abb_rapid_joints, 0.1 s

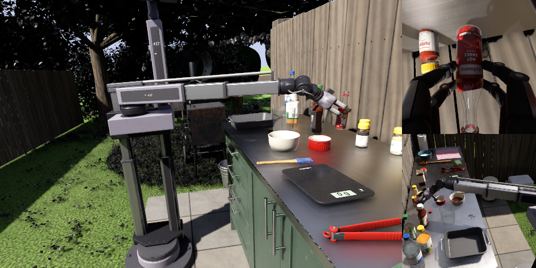R joints -68 192 222 29 -41 -117, 390 1029 129, -1 82 -57, -99 8 13, 36, tips 19 -25 146, 18 27 146, -18 25 146, -18 -24 146. Torso joints 850. Camera 1397 279 375, -96 7 -27, 9 99 -8
MoveAbsJ [-67.6,192.4,222.3,29.2,-41.0,-117.4], vmax, fine, tool0;
g_MoveTo 35.9;
Set_thumb [18.7,-24.7,146.4];
Set_index [18.4,27.2,146.4];
Set_middle [-18.4,25.0,146.1];
Set_ring [-18.4,-24.2,146.2];
Set_torso [849.9];

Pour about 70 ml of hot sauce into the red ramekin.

MoveAbsJ [-67.1,189.7,219.4,29.1,-42.8,-109.0], vmax, fine, tool0;
g_MoveTo 21.2;
Set_thumb [18.8,-7.0,140.5];
Set_index [18.4,1.4,137.4];
Set_middle [-18.4,1.4,138.1];
Set_ring [-18.4,-0.8,138.2];
